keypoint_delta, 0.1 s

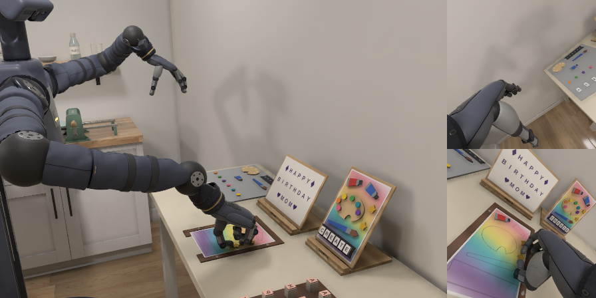R 14 495 832, 0 100 1, 96 0 27, 5, tips 17 32 107, 18 60 108, 7 44 63, -10 42 56, -22 42 51. L -208 215 1455, 0 100 0, -95 0 -30, 96, tips 15 12 123, 21 -106 124, 4 -106 125, -13 -107 122, -28 -104 102. Camera 495, -1 29 96, 100 4 0

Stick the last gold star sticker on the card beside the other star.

R500500500504500501496500499t499500500i500499500m500500500r500500500l501499501 L500500500
